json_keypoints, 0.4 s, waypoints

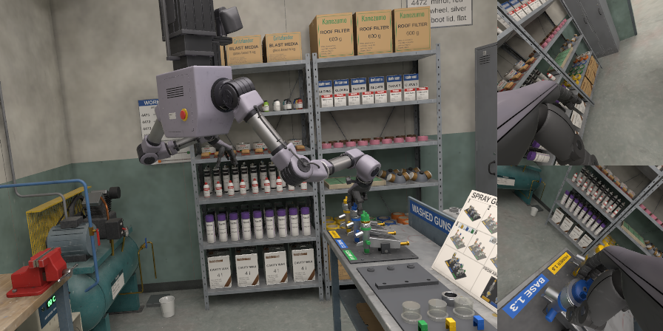R 491 -381 145, -1 -1 -100, 52 85 -1, 38, tips 14 20 124, 23 74 125, 5 72 125, -11 40 62, -27 38 56. L 401 362 323, 0 0 -100, -100 0 0, 96, tips 15 12 123, 26 -105 124, 5 -106 125, -16 -106 122, -40 -102 103. Base. Camera -892 -1358 583, 64 76 -13, 76 -65 -8
{"right": {"points": [492.2, -379.6, 264.8, 476.2, -405.7, 145.2, 506.5, -355.8, 144.4], "thumb": [13.8, 19.6, 124.3], "index": [22.9, 73.7, 125.1], "middle": [5.0, 72.2, 125.2], "ring": [-11.4, 40.1, 62.1], "little": [-27.1, 37.6, 56.0]}, "left": {"points": [401.0, 361.9, 442.9, 342.9, 361.7, 322.9, 458.9, 361.7, 322.8], "thumb": [15.0, 12.0, 123.1], "index": [25.9, -105.4, 124.4], "middle": [5.0, -106.2, 125.3], "ring": [-16.1, -106.3, 121.7], "little": [-39.7, -102.0, 103.2]}, "base": [0.0, 0.0, 0.000]}

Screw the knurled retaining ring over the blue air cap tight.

{"right": {"points": [491.7, -380.7, 264.9, 469.7, -384.3, 145.0, 512.8, -377.9, 144.8], "thumb": [18.0, 37.7, 120.3], "index": [21.9, 64.8, 123.3], "middle": [5.0, 63.4, 123.2], "ring": [-11.4, 41.1, 57.5], "little": [-27.1, 38.6, 52.6]}, "left": {"points": [400.7, 361.8, 443.0, 342.7, 361.9, 322.9, 458.7, 361.8, 323.0]}, "base": [-0.1, -0.1, 0.000]}
